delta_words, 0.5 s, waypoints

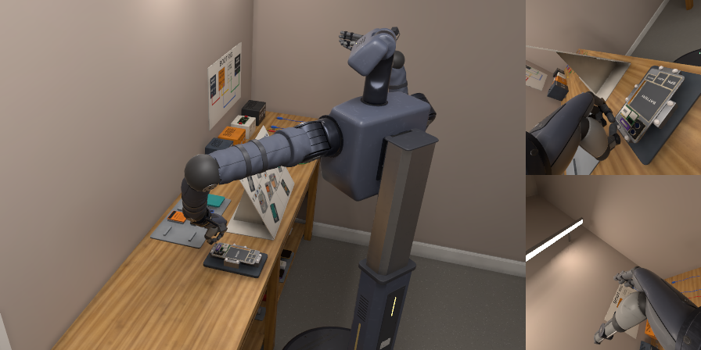R 330 502 1954, -99 -11 10, 11 -5 99, 96, tips 15 -12 123, 21 106 124, 4 106 125, -13 107 122, -28 104 102. L -125 1069 1388, -8 99 9, -57 2 -82, 0, tips 17 -39 106, 19 -56 107, 6 -43 73, -10 -40 63, -21 -39 57. Base. Camera 1135, 2 50 87, 100 -4 0

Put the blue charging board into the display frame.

R left 1 down 1 tipaway 0t500500500 L left 20 down 1 away 140 tipaway 11 cw 32 tipleft 9 open 15t500514500i499488500m500500501r500500503l500500501 B500500500
